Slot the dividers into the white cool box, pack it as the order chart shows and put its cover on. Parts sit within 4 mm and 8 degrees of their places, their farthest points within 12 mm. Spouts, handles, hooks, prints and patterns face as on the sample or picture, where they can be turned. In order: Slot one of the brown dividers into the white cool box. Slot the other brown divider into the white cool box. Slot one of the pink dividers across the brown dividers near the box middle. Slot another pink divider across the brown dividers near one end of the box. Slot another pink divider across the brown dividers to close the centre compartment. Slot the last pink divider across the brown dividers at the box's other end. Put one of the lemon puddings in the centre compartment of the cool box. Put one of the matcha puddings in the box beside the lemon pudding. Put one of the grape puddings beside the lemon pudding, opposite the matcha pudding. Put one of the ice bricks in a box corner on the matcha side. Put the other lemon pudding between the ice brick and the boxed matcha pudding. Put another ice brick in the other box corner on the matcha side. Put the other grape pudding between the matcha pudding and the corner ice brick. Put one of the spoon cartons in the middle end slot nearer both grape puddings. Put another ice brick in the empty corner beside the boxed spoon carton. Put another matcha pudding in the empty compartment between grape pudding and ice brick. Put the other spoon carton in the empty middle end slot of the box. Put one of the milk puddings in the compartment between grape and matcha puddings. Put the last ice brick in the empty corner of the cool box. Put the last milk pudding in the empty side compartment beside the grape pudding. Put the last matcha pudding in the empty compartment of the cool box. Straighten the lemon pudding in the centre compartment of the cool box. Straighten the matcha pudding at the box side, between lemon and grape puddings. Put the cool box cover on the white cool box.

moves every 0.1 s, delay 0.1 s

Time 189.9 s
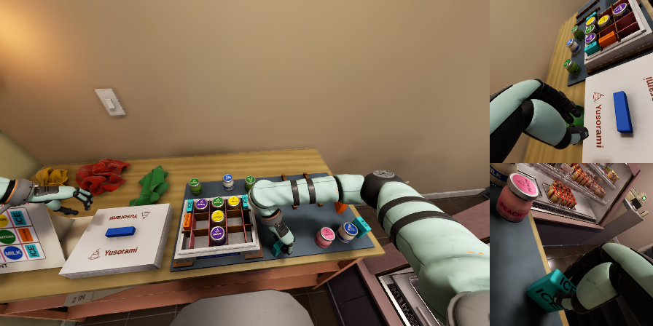C544 R533646302500600500564500423016t513522605i518551606m503552606e584583308 L378616313500600500426500433015t513475604i518447606m503446605e370539236

R501489499
R500479499t502518495
R498469499500502500500i500487496
R492462500500507500500
R482459500500515500500e494476508
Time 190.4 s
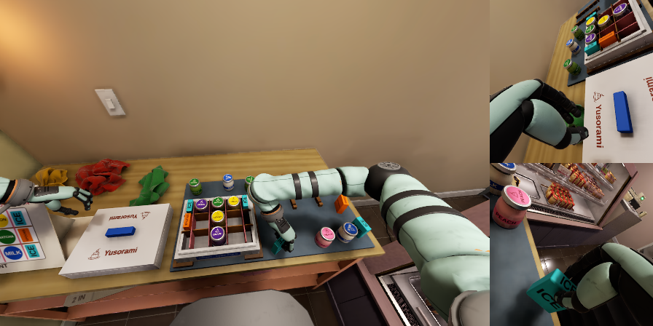C544 R532638301500600500563500422015t513524605i517551606m503552606e584576310 L378616313500600500426500433015t513475604i518447606m503446605e370539236

R473463500500522500500e490482507
R467472500499526500500e486487507
R465481500499527501500
R464487500500528501500
R464492500500529501500
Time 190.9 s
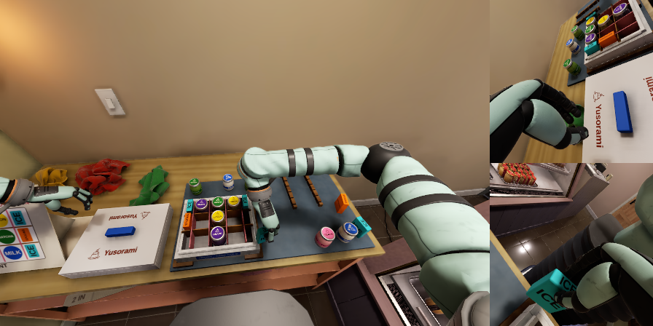C544 R517621302500600500527500404015t512524605i518551606m503552606e578566314 L378615313500600500426500433015t513475604i518447606m503446605e370539236

R464496500500529501500
R464498500500529501500
R464499500500529501500
R464499500500529501500
R464499500500529501500
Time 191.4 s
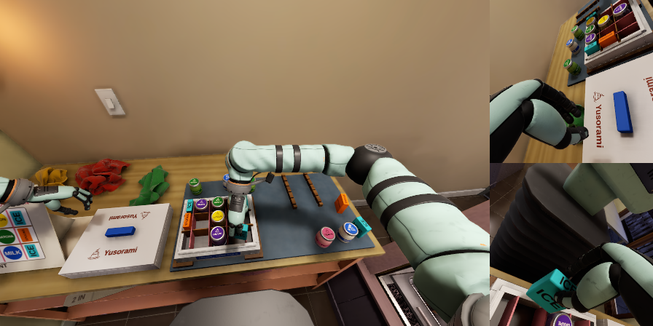C544 R496619302500600500473500404015t512524605i518551606m503552606e571569315 L378615313500600500426500433015t513475604i518447606m503446605e370539235

R464499500500529501500
R464499500501529501500
R464500500501529501500
R464499500501529501500
R464499500500529501500
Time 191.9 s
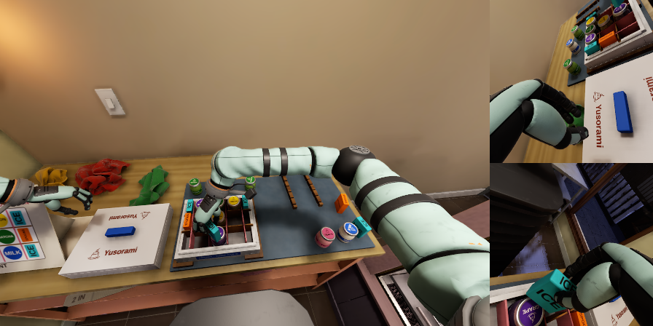C544 R475619302500600500426500432015t512524605i518551606m503552606e563570316 L378615313500600500426500433015t513475604i518447606m503446605e370539235

R464499500500529501500
R466503500501527501500
R469508500501524501500
R477513499501518501500
R489516499501510501500
